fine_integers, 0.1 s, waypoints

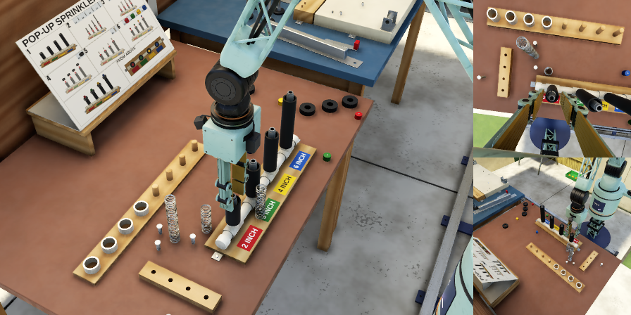R 669 68 154, 0 0 -100, 0 -100 0, 48. Camera 251 834 1109, 34 -64 -69, -88 -47 0
66867,6766,15363,-31398,-8,26,4828

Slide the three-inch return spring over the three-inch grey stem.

66866,6766,16363,-31432,-107,-25,4837
